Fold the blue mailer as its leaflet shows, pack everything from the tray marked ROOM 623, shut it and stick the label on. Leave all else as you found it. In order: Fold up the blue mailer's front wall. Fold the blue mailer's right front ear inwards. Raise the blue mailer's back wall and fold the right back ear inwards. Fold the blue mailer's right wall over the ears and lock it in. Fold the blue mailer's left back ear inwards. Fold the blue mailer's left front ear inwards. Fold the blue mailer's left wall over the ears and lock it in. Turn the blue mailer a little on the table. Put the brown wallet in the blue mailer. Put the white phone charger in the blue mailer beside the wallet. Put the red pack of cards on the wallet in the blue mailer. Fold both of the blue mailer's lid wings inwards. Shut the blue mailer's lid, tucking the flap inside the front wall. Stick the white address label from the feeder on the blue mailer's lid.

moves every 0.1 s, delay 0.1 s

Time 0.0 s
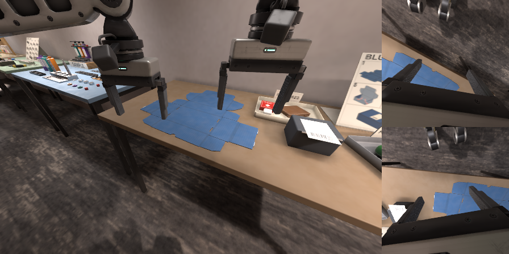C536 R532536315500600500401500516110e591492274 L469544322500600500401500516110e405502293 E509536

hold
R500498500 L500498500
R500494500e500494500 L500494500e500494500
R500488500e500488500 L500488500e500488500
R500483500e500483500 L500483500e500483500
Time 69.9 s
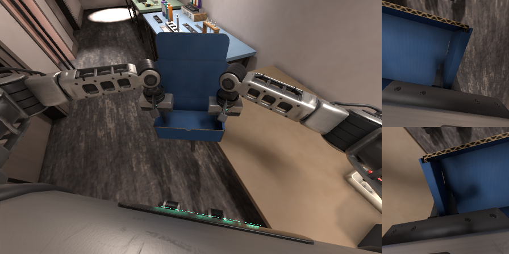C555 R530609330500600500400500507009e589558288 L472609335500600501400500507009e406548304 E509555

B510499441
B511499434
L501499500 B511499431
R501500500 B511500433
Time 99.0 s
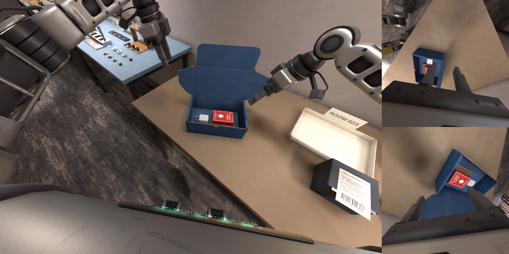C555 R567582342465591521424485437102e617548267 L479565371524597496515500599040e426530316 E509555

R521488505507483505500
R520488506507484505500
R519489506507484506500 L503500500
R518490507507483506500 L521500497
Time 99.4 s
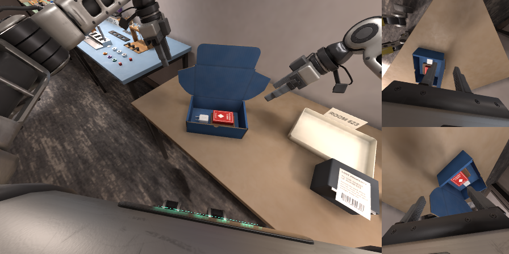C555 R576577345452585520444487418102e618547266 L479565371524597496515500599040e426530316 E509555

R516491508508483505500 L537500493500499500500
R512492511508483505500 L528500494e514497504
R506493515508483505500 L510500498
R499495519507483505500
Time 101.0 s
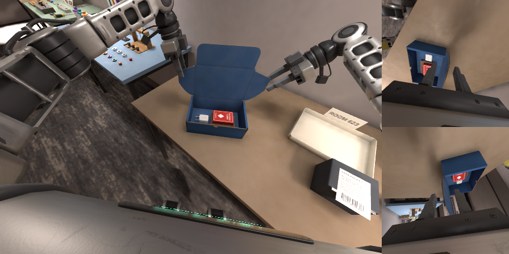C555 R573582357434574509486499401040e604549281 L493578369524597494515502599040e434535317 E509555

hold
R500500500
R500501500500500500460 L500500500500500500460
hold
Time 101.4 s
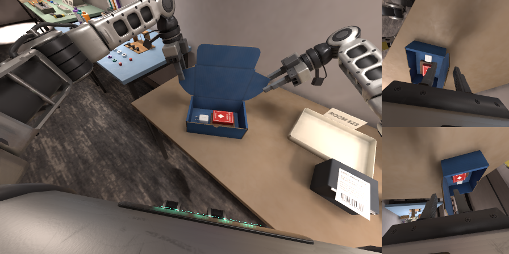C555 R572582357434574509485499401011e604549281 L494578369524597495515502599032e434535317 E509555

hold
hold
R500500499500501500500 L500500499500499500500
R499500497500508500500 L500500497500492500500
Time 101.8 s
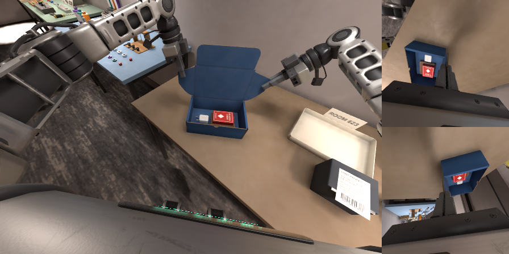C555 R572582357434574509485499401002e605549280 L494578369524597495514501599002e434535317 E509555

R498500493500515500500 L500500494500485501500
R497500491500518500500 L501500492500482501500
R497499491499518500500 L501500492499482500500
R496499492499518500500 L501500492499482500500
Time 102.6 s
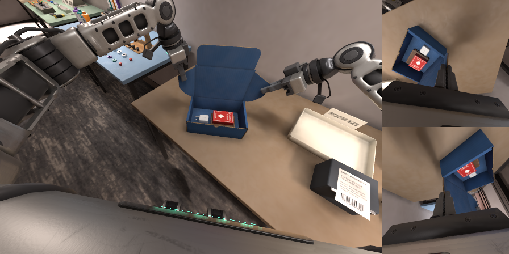C555 R569582351448575542436499423002e619554260 L494578363522597509461501592002e425536315 E509555

R493500493501518500500e509495486 L504500492500482500500
R493500493501518500500 L504500492501481500500
R492500494501518500500 L504500493501481500500
R492501494502518500500 L505501493501482499500
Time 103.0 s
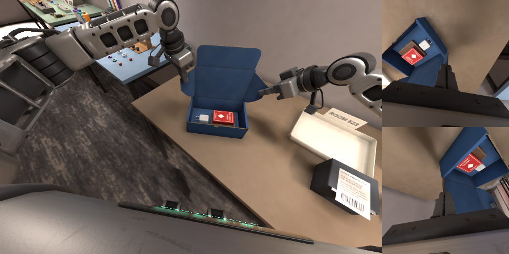C555 R566582348463574556417501444002e622553254 L496578360519597516437499578002e424537315 E509555

R492502494502518500500 L505501493502482499500
R492502494502518500500 L505501492502482499500
R492503495503517500500 L505502492503482499500
R492503495504517500500 L506502492504482498500
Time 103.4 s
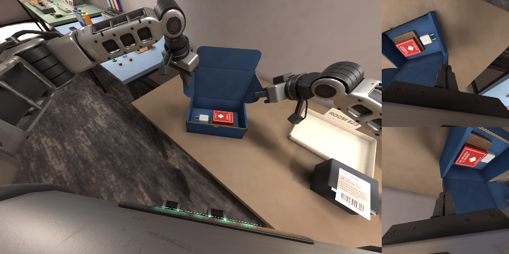C555 R563583345482570569404503472002e621556254 L498579356514595527416497554002e424538315 E509555

R491503495504517501500 L506502492504483498500
R491504495505517501500 L506503492505483497500
R491505495507517501500 L506504492506483496500e501503500
R492506494509516501500 L505505491508484496500e501503500
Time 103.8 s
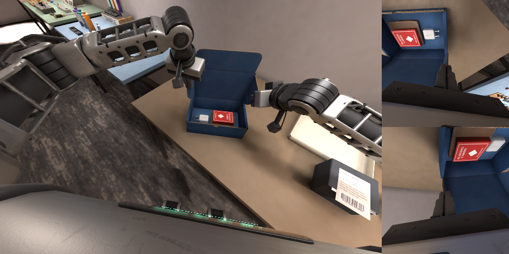C555 R559584343499564577400503496002e616564257 L501580353510593537406497533002e426539315 E509555

R492507494510514501500 L505506491509486495500
R493508494511513501500 L504507490510487495500
R493509494512511501500 L503508490511488495500
R495511493514508501500 L502510489514491495500
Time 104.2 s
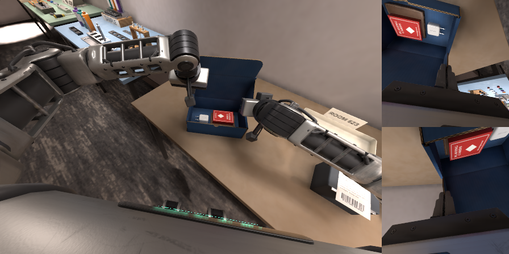C555 R556587340514549586401499517002e609574256 L502583348507584553401500513002e427543315 E509555

R497513492516505499500 L501512489516495495500
R499514492517502498500 L499514489517499497500
R500514493516499497500e501507481 L498513491516501498500
R500509495510499497500 L499508494510501499500
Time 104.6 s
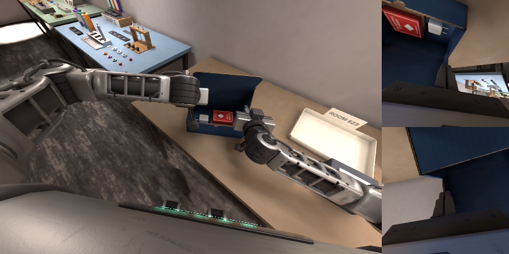C555 R555593336518525595402496519002e607580247 L502588344509567573401503510002e425549313 E509555

L500503498
hold
hold
L500499500499500500540
L499497497499500500540
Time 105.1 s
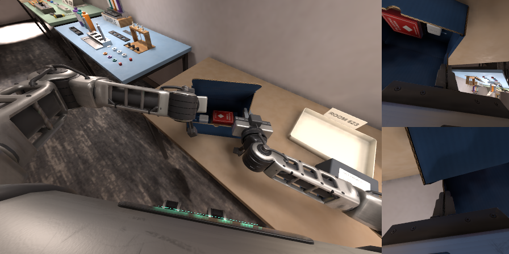C555 R555593336518522596402497519002e607580247 L502589343510565575401503510002e425550312 E509555

L495485485499501501540e497491502
L490475475499503503537e494486502
L483478482497507507500e485483499
L477486494494510510500e475480495
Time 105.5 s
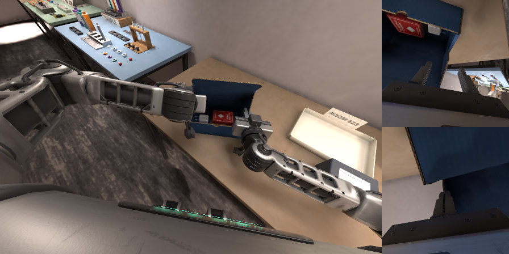C555 R555593336518522596402497519002e607580247 L499582336511567574401500514078e422545313 E509555

L474490501493512512500
R500501500500500500500 L475490502494513512500
R500503500502500500500 L478490503494513512500
R500505499505500499500 L482489504493512512500
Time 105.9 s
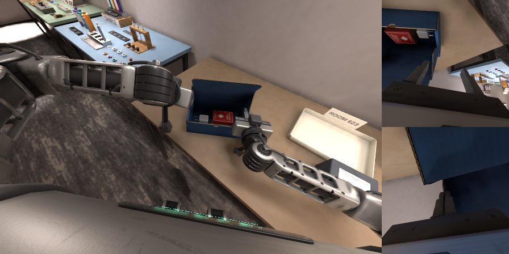C555 R555593336518522596402497519002e607580246 L488577336511575565407485533078e410537308 E509555

R500507499507500499500 L490487507493513511500
R500507499507500499500 L497485509493513510500
R500506499506500499500 L502483510493513509500
R500506499505500499500 L505483510493514509500
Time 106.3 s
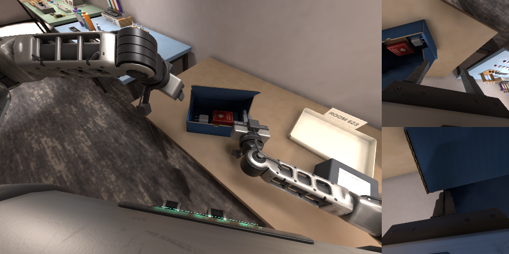C555 R555596335518511598402496518002e606582244 L484571339510583554419475552078e408530308 E509555

R500504499 L506483510493514510500
R500502499501501500500 L507484510493514510500
L509486509493515509500
L512488508493515508500
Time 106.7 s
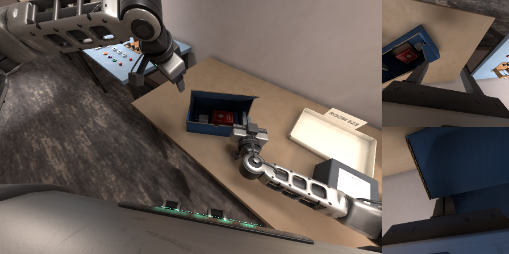C555 R555597335518506598402496518002e605583243 L487564343508590543436472572078e413524311 E509555

L518491506494515507500
L524495505494515507500
L527497504494516507500
L529499503493516506500e533493509
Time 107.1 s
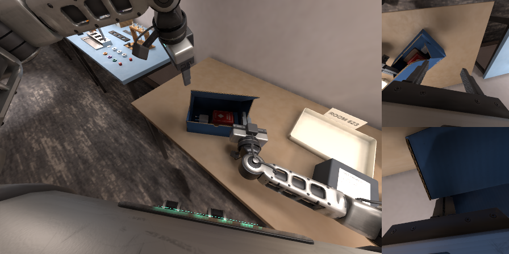C555 R555597335518506598402496519002e605583243 L496560346506595532458474587078e425521315 E509555

L529499503493516505500e532493507
L530499503494516505500
L531499501494516505500
L534501499494515505500
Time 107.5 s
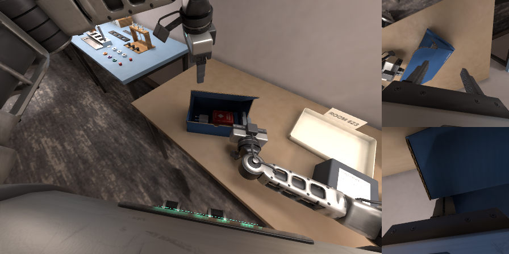C555 R555597335518506598402496519002e605583243 L509560347504598520483481597078e441519318 E509555

L540504494496514504500
L545507489498513503500
L543511485498512502500
L536514483498511501500
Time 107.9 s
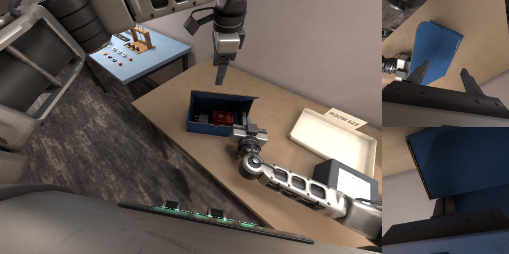C555 R555597335518506598402496519002e605583243 L527562344502599513505487599078e460520317 E509555

L520520482497507501500e515506497
L505526483496504501500e501511500
R500500500499500500500e501499501 L499530486494501501500
L498533490492500501500
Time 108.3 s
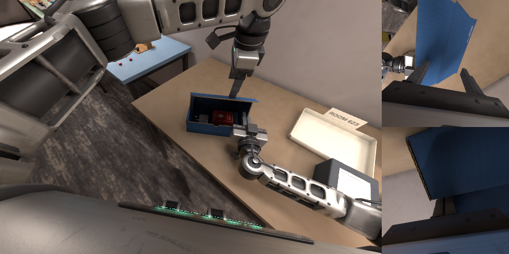C555 R555597335518506598402496519003e605583243 L535570336501600507515493599077e464523317 E509555

L499532498490500501500
L500530505488500501500
L501526512488500502500
L502522515489500502500
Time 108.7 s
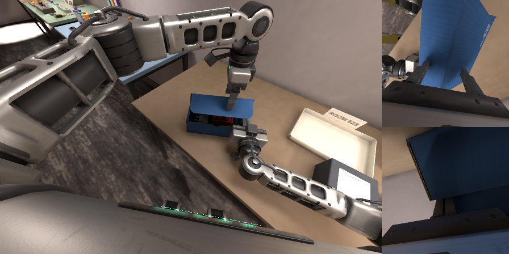C555 R555598335518507598402496518002e605583243 L535583336499600490515510598078e469532315 E509555

L502517515490499502500
L501512514492499501500
L500508509496499500500
R499500500 L499505505499499500500
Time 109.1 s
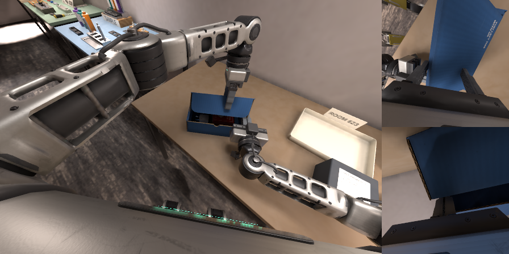C555 R555597335518508598402497519002e605583243 L535588342496597475515525596078e481534311 E509555

L499504503
hold
R499500500501500500510
R499500499
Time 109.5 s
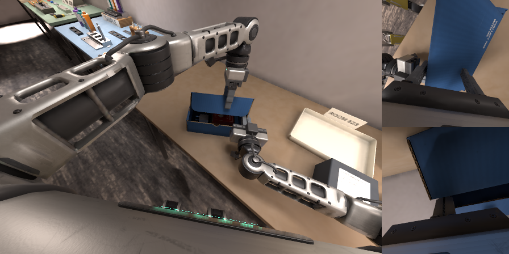C555 R555597335519507598402497519002e605583243 L535589342496597475514525596078e482534310 E509555

R499499495
R497499480
R495498466
R501496462499499498500
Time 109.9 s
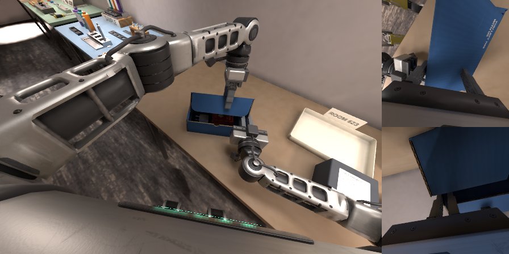C555 R554597329518507598402496519013e606583239 L535589342497597475514525596078e482534310 E509555

R511493468498499495500e518485482 L499503502501500500500
R525491483498499492500e525474488 L499507500506500500500
R537490498497499490500 L498512497512499499500
R545488505496498489500 L498515495515499498500
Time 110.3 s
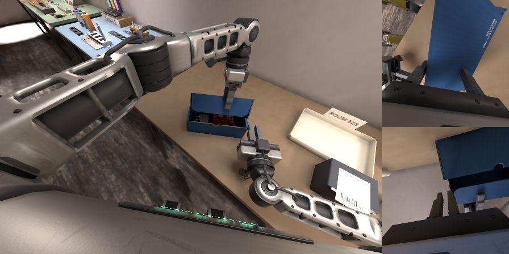C555 R561593318517508598402506517012e617573232 L536590342497598481515519597078e475535313 E509555

R549486506496498488500 L497517494517500497500
R551486505496498487500 L497518495518500497500
R551487505496498487500 L498518495517500497500
R537490503497499491500 L498514497512500498500
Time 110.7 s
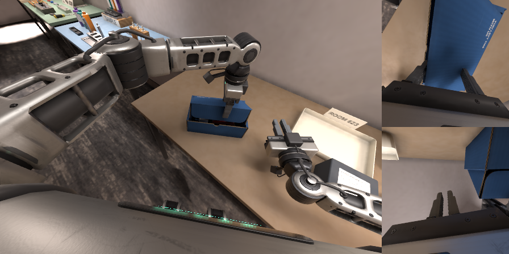C555 R583587320516511598404525513012e628550225 L535596339501600509515491598079e464537316 E509555

R516496501498500496500 L498507498505500499500
R503499501
hold
R500500500500500500518 L499502500499500500531
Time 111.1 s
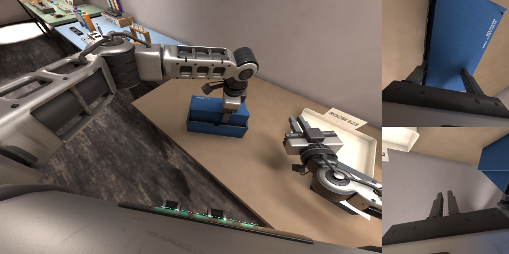C555 R590585321516513598406531511012e629546224 L535598338503598517515483597079e463537317 E509555

R513497501499500497500 L498502498497500501500
R535491503497499491500 L498500495494499501500
R548487504496498487500 L499498491493499501500e502497500
R551486504496498487500 L498498490493500501500
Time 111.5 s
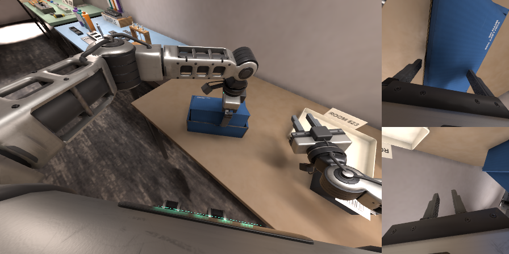C555 R600583321516514598409540509030e631535220 L535599336502599511514489598110e463537316 E509555

R551486503495498487500 L498502492494500501500
R551486503495498487500 L499508495496500501500
R542490492495497485500 L499513495497500501500
R529495476495497484500 L499513497
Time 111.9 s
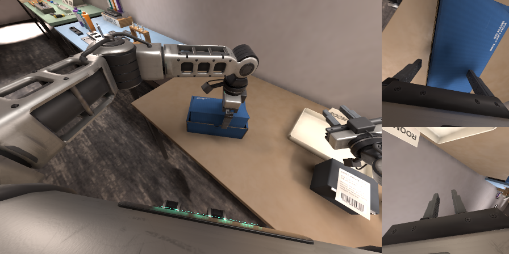C555 R622577322516517597419558503030e630520215 L534600334501600505515495599110e463538316 E509555

R513501463495498484500e492470485 L499513498
R497506454495498486500 L499512498
R488508451495498487500 L499509499
R485509450496498487500 L499506499
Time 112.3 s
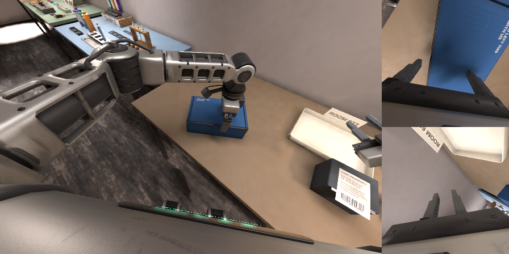C555 R625578305516522596434575494030e625507209 L534604333501600505515495599110e463540316 E509555

R486510450496498487500
R486510450496498487500
R486510450496498487500
R486510449496498487500
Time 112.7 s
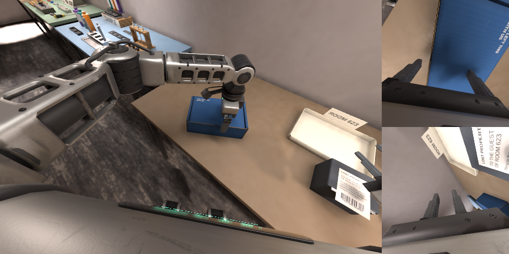C555 R619582283518524595451586487030e623500209 L534604333501600505515495599110e464540316 E509555

R486509449495498487500
R485509450495498487500
R486510451496497487500
R487510452496497487500
